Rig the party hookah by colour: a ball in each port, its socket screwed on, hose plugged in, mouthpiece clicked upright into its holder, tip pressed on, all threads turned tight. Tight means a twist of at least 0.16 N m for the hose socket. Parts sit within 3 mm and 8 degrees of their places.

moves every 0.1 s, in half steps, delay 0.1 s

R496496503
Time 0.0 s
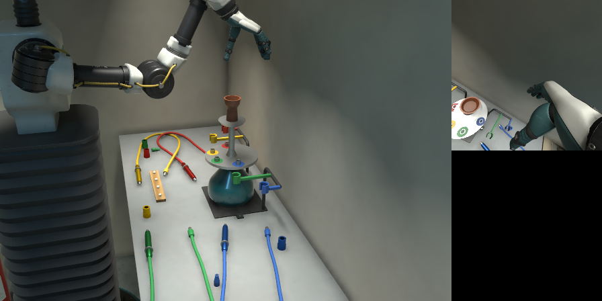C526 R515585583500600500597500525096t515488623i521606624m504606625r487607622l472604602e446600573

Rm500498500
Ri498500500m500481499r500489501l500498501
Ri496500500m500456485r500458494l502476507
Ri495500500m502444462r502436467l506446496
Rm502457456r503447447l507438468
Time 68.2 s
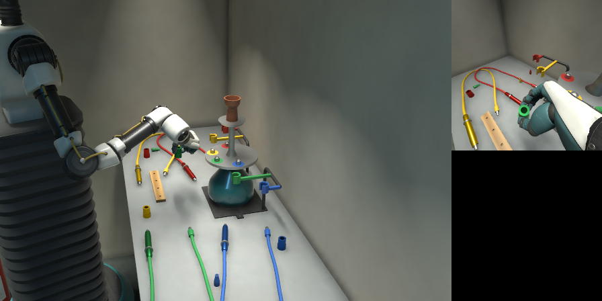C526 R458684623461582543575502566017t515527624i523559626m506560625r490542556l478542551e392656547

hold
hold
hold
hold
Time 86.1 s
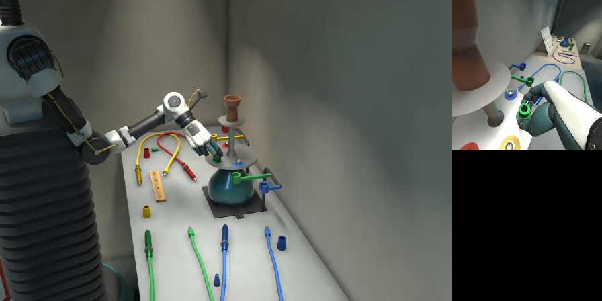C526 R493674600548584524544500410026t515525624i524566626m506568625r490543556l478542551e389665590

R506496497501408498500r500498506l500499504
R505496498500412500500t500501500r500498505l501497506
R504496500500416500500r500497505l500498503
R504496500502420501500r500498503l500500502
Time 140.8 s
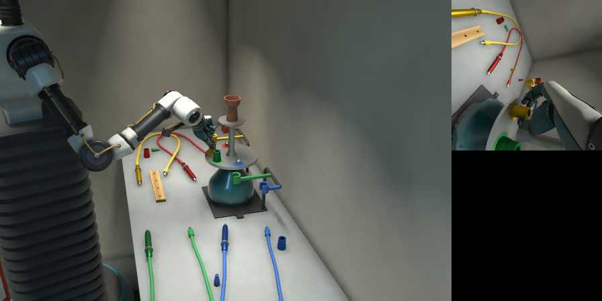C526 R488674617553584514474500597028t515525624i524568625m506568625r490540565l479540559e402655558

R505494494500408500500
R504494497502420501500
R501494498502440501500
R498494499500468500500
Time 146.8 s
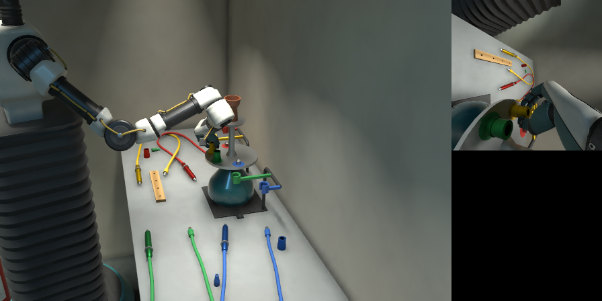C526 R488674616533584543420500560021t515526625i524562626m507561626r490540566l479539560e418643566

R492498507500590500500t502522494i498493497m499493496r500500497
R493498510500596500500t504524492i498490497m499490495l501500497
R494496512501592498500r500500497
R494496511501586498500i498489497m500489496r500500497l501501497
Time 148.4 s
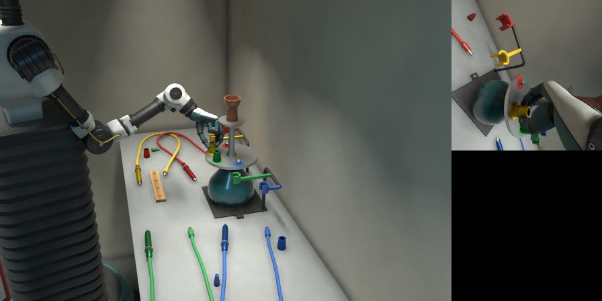C526 R489674617523584451591500542017t514530624i524562625m506561625r490542556l478541551e388662605

R495496504498498499500t503514496i499493498m500493497
R494496503497492501500t500502500i500499500m500499500
R495498502499478502500t500498500i500502500m500502500
R493498501499464502500t500496500i500504500m500504500r501500500
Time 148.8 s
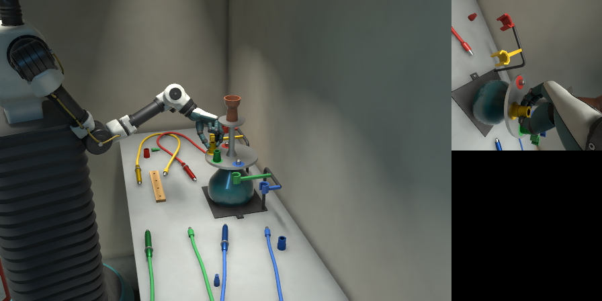C526 R489674617524584451590500544018t514529625i524563626m506562626r490542556l478542551e388662605

R492498498500442500500t500496500i500505500m500504500
R491498495500424500500i500503500m500503500
R492496494500416500500t500499500m500503500r500499502l500499502
R493496492500414500500r500497503l500499503
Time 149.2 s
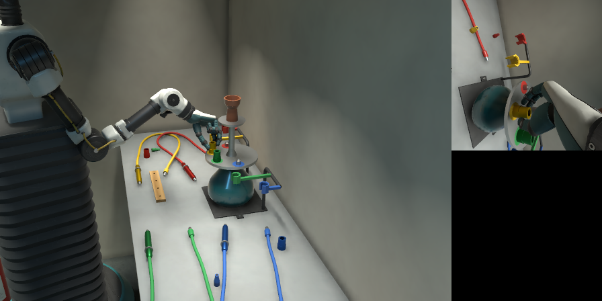C526 R488674617541584463567500574027t514525625i524567626m506566626r491542556l478542551e387665593

R495496493502416501500t501501500r499498506l501498506
R495496493502418501500l500499503
R497496494502418501500m500500499r500500503
R499498493501414503500r500500502l501499503
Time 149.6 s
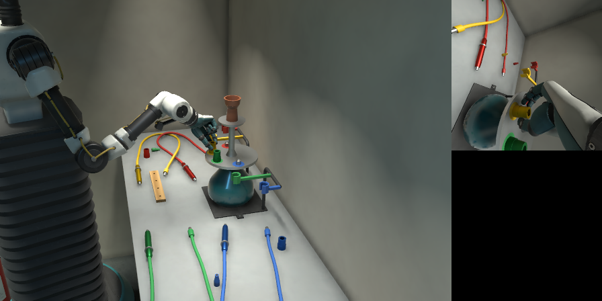C526 R488674617555584493512500599028t515525625i524567625m506568626r490540561l478540556e394662568

R502496492501412503500r500500502
R503494490502408501500r500500502l501499503
R505496491500406500500r500500502l500500502
R505494494500414500500r500500502
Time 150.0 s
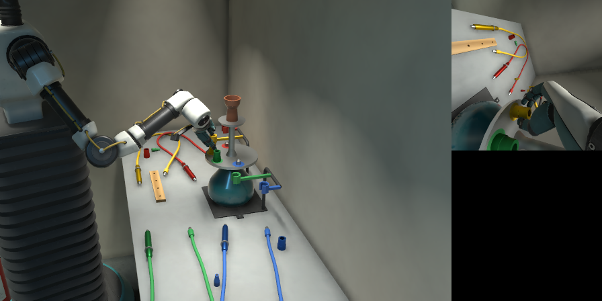C526 R488674616548584526451500587027t515525625i524567625m506568625r490540564l479539558e407651557

R503494499502426501500
R500494500501454503500
R497494501499482502500
hold
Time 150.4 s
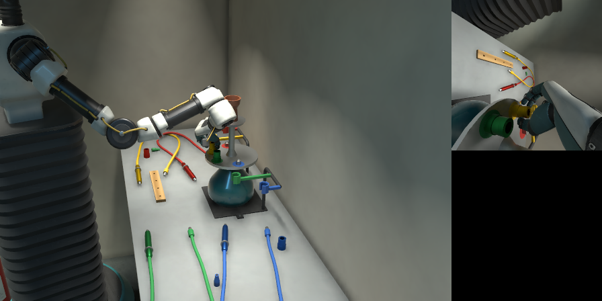C526 R489674616528584547415500552027t515525625i524567625m506568625r490540566l479539559e420641569

hold
R496498498500500500500
R497498501
Rt500506500i499495500m500496500
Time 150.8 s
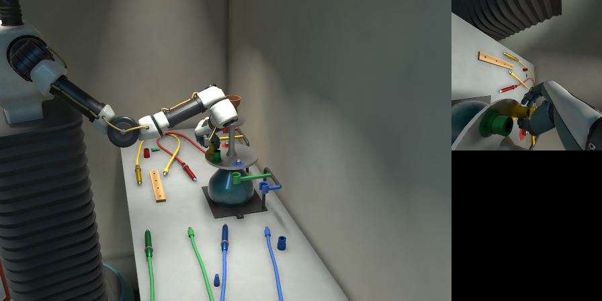C526 R488674616528584547414500551027t515525625i524567625m506568625r490540566l479539560e421640570

R496496503500506500500
R496496503500512500500t500503500i500495500m500496500
R495496502498520499500t500500499i500494500m500496500
R494496503498536499500i500499499m500496500
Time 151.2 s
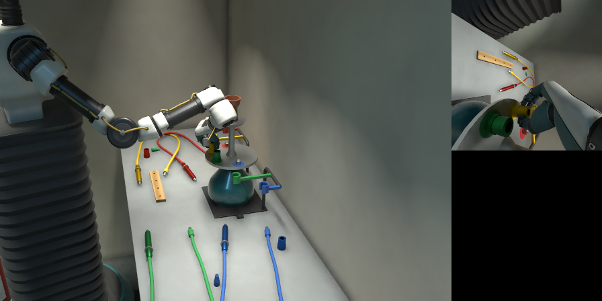C526 R489674616529584546416499554022t515527625i524564626m506565625r490540566l479539560e420641568

R493498505500562500500i500500499m500496500
R492498507501584498500m500498500
R491498509501594498500t501509498i499494499m500498499
R493496510501594498500t501516496i498490498m500494497r500501498l500500498
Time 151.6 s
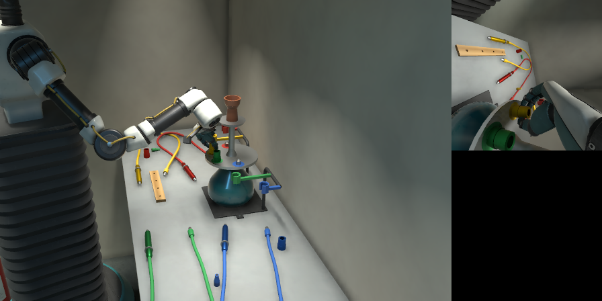C526 R488674616545584529445500584021t515526624i524563625m506562626r490540566l479539560e410649559

R496496512501588498500t502523493i498487497m499490495r500500497l501500497
R499496511500582500500
R499496511500580500500m499490495r500500497l501501497
R502496510498580499500r500500497
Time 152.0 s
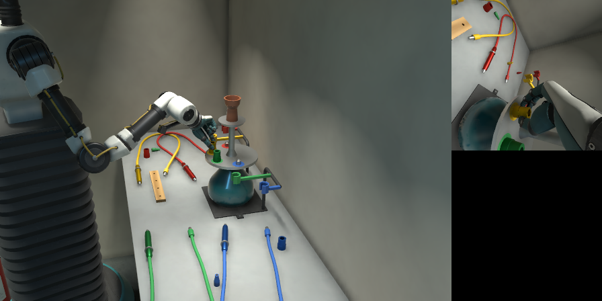C526 R488674617554584497506500600018t514528624i524560625m506562625r490540563l479539557e396661565

R503498508498582499500l500500498
R503498508498584499500m500490496r500500497l500500498
R503498506498584499500
R503498506497578501500r500501497l500501498
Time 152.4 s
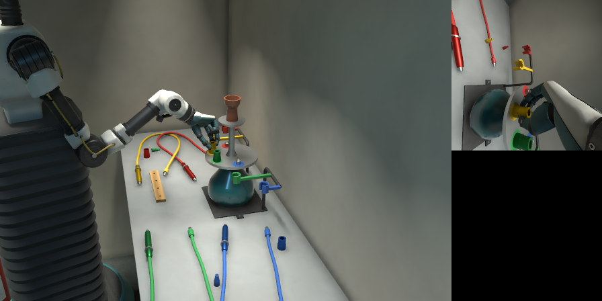C526 R488674617543584468561499579017t515529624i524560626m506562625r490540560l479540554e387665589

R503496504496570500500
R501496503496546500500
Rr499501499l500501498
hold
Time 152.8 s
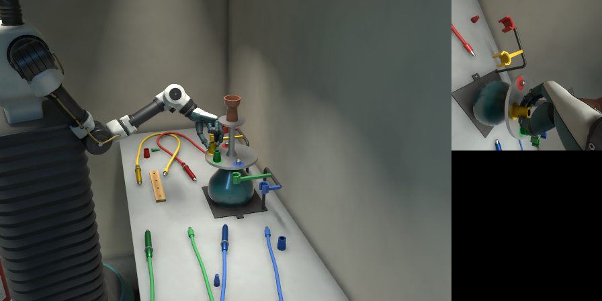C526 R489674618523584451591500543017t514529624i524560626m506562625r490541557l479541552e388662605

hold
R496496500500496500500t502513497i498493498m500494498
R496498500500490500500t500502500i500499500m500499500l500500501
R494498499500480500500t500498500i500502500m500502500
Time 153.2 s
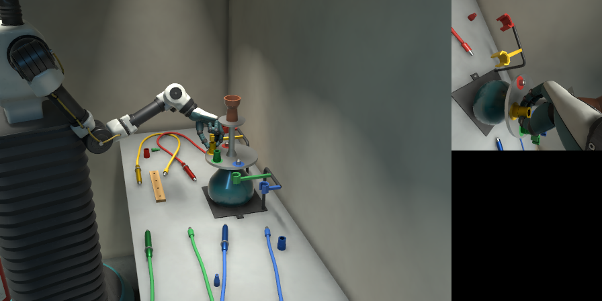C526 R489674618523584451591500542018t515529624i524561626m506562626r490541557l478542551e388662605

R492498498500466500500t500496500i500504500m500504500r501500500
R493498496500442500500t500496499i500504499m500504499
R492498494500422500500t500497500
R492494494500414500500t499500500
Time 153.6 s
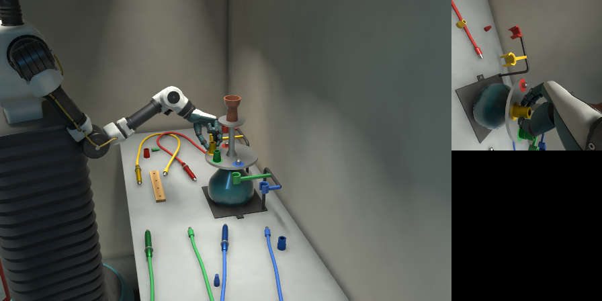C526 R488674617534584458577500564025t515525624i524565626m506566626r490541557l478542552e386664598

R492494494500416500500t500501500i500503500m500501500r499500503l501498503
R494496495500416500500r499499504l500499503
R496496495502418501500l501498505
R498494495502418501500r500499506
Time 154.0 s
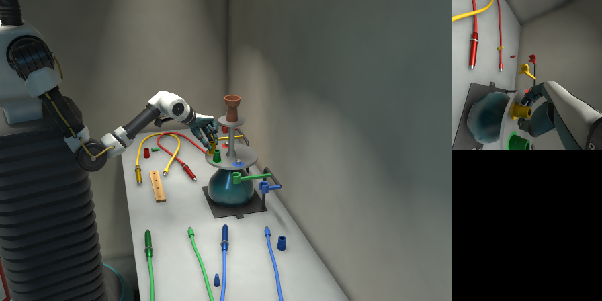C526 R488674617553584485527501596027t514525624i524568625m506567625r490541559l478540554e391664574

R499496493502414501500l501499504
R500496491502412501500i500499500r500500504l500500502
R503494490502408501500l500500502
R505494494501406503500
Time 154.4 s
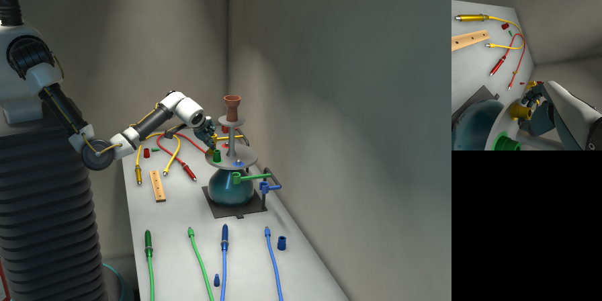C526 R488675616552584518466501594028t515525624i524568625m506568625r490540565l479539558e403654557

R505494496502412501500
R503494499502428501500
R500494500500454500500
hold
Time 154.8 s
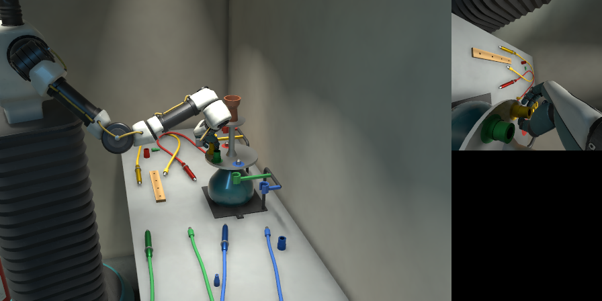C526 R488675616532584545419500558027t515525624i524567625m506568625r490540566l478539559e418643567

hold
hold
hold
hold
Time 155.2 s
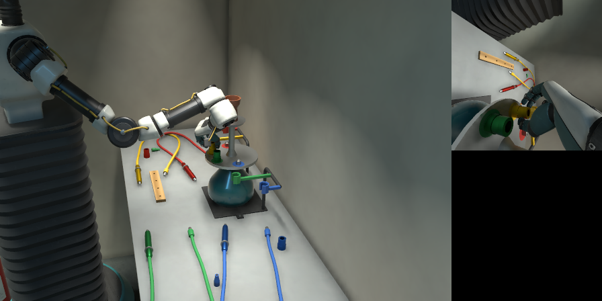C526 R488674616528584547414500551027t514525624i524567625m506568625r490540566l478539559e421641569

R497496501500504500500t501504500i500495500m500495500
R496496503500508500500
R495496502500518500500i500495500m500495500
R495496502500530500500t500498500i499495500m500495500
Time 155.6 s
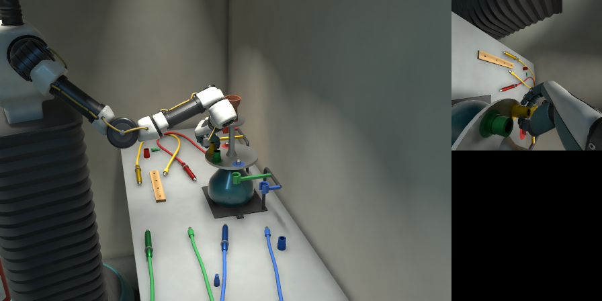C526 R488674616529584546415500553022t515527624i524564625m506564625r490540566l478539559e420641569

R494498503500554500500i499500500m500495500
R492498507500578500500t500503500i499498500m500499500
R492498507500592500500t501512497i499495498m500496497r500500499l501500499
R493496510501594498500t502520495i499491497m499492496r500500497l501500497
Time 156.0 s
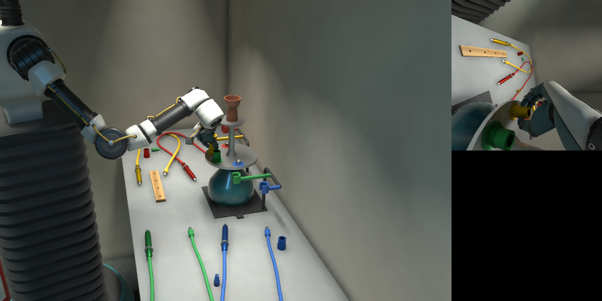C526 R488674616544584532441500581022t515525624i523562626m506561626r490540566l478539559e411648559

R496496512501590498500t503521494i499489496m499489495
R496496512501584498500m499488495r500500497
R499496511500582500500t503520494i498489497r500500497l501500497
R499496511498580499500i498490497
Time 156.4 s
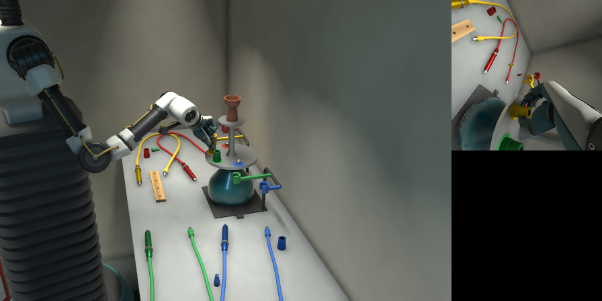C526 R488674617554584499501500600017t514529624i524561625m506561625r490540563l479539557e396660564

R500496509498580499500r500500497
R503498508498582499500r500501497l500500498
R503498508498586499500
R501496507497582501500
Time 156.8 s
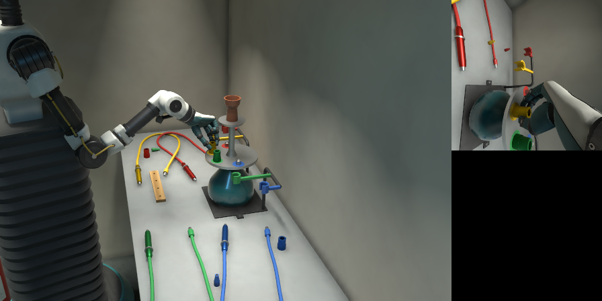C526 R488674617545584470557499582017t515529624i524561625m506561625r490540559l479539554e388666587

R502496505497572501500r500501498l500501499
R501496503497552501500
R498496504498528499500
R495496502498508499500t502517495i498491497m500490496r499501499l500501499
